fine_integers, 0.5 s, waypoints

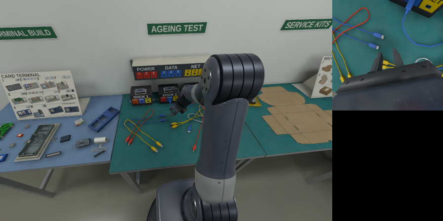R 536 43 68, 29 25 -92, 65 -76 0, 29. Base. Head -6 47. Camera 20 145 654, 68 -7 -73, -10 -99 0
53648,4293,6816,-27689,-10298,-5545,2943,0,0,0,-1045,8206

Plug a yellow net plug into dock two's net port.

50697,3532,6835,-22679,-17715,-4172,2943,9,1,-1,-1037,8199
